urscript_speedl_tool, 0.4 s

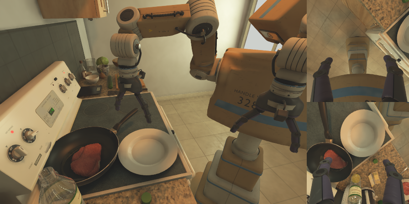R -80 313 451, 0 100 0, 84 0 -54, 126, tips 0 -74 146, 0 74 147. L 314 312 321, 0 100 0, -84 0 54, 126, tips 0 75 146, 0 -74 147. Camera 552, 0 51 86, 100 1 0

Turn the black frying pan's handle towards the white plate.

speedl(in_tool([-0.002, -0.001, 0.089, 0.00, 0.00, 0.00]), a=5) # right
rq_move(0) # right
set_thumb([0.000, 0.000, 0.000]) # right
set_index([0.000, 0.000, 0.000]) # right
speedl(in_tool([0.002, 0.000, 0.088, 0.00, 0.00, 0.00]), a=5) # left
rq_move(0) # left
set_thumb([0.000, 0.000, 0.000]) # left
set_index([0.000, 0.000, 0.000]) # left
